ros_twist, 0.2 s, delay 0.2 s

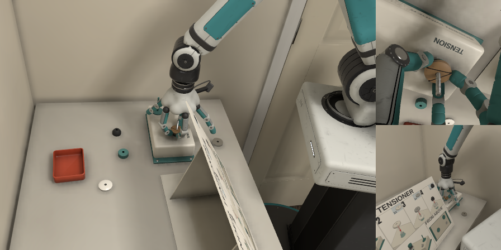R 500 -2 856, 0 0 -100, 22 98 0, 31, tips 0 -24 146, 100 -32 139, 13 19 146, -14 19 147, -100 -33 140. Base. Camera 485 765 1550, -1 -75 -66, -99 -9 12

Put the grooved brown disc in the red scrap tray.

twist: {linear: {x: -0.001, y: 0.000, z: 0.141}, angular: {x: 0.00, y: 0.00, z: 0.00}}
gripper: {position: 0.016}
thumb: {thumb_x: 0.000, thumb_y: 0.000, thumb_z: 0.000}
index: {index_x: -0.009, index_y: 0.003, index_z: 0.005}
middle: {middle_x: 0.000, middle_y: 0.000, middle_z: 0.000}
ring: {ring_x: 0.000, ring_y: 0.000, ring_z: 0.000}
little: {little_x: 0.000, little_y: 0.000, little_z: 0.000}
cmd_vel: {linear: {x: 0.000, y: 0.000}, angular: {z: 0.00}}
